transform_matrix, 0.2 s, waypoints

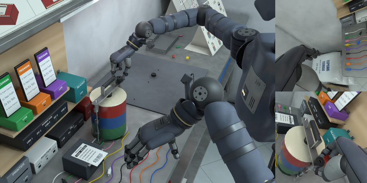R 534 -346 226, 7 12 -99, 93 34 10, 10, tips 16 31 124, 15 66 125, 7 45 63, -10 42 56, -22 42 51. L 475 271 375, 0 0 -100, -100 0 0, 96, tips 15 12 123, 21 -106 124, 4 -106 125, -13 -107 122, -28 -104 102. Base. Camera 575 861 973, -8 -82 -56, -100 9 2
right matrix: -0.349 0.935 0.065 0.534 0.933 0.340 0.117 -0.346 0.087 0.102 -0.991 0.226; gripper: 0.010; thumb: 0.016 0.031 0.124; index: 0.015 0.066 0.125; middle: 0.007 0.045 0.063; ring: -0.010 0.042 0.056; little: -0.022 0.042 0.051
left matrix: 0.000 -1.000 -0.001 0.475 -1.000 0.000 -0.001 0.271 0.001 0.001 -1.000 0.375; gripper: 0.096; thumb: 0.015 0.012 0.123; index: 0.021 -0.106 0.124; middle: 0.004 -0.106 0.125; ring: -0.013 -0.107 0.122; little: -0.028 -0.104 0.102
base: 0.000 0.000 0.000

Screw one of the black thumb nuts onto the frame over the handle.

right matrix: -0.031 0.998 0.062 0.534 0.993 0.023 0.118 -0.347 0.116 0.065 -0.991 0.226; gripper: 0.000; thumb: 0.017 0.045 0.120; index: 0.017 0.050 0.121; ring: -0.010 0.042 0.057
left matrix: 0.000 -1.000 -0.001 0.475 -1.000 0.000 0.000 0.270 0.000 0.001 -1.000 0.375
